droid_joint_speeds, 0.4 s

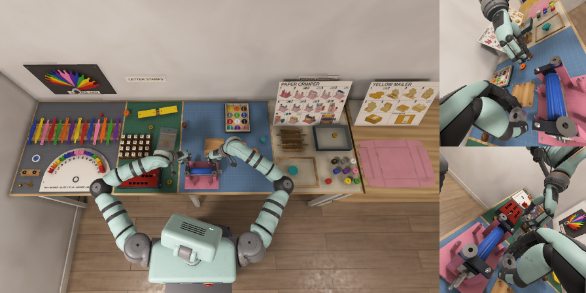R joints 81 54 -56 95 130 -80 -10, 506 -77 194, -2 0 -100, 4 100 0, 19, tips 12 22 104, 20 54 105, 5 53 105. L joints 87 61 -67 110 101 -66 39, 506 76 195, -3 -2 -100, -64 77 0, 19, tips 13 -22 104, 21 -53 105, 5 -54 106. Torso joints 218. Base. Camera 103 -98 1420, 37 -1 -93, -1 -100 0

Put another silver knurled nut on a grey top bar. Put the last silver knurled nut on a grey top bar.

[-0.09, -0.04, -0.02, 0.01, -0.11, 0.07, -0.04, 0.95, 0.000, 0.000, 0.000, 0.000, 0.000, 0.000, 0.000, 0.000, 0.000, -0.10, -0.03, -0.03, 0.01, -0.14, 0.07, 0.01, 0.95, 0.000, 0.000, 0.000, 0.000, 0.000, 0.000, 0.000, 0.000, 0.000, 0.000, 0.000, 0.001, -0.002]
